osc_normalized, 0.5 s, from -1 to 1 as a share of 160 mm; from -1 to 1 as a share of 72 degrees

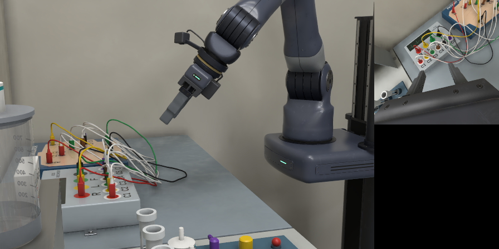R 526 273 1068, 56 -26 -78, -42 -91 0, 60. Base. Camera 718 1206 1237, -23 -95 -20, -97 24 -2

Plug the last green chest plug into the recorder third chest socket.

[-0.126, -0.001, 0.062, 0.002, 0.002, 0.001, -1.00, 0.000, 0.000, 0.000]
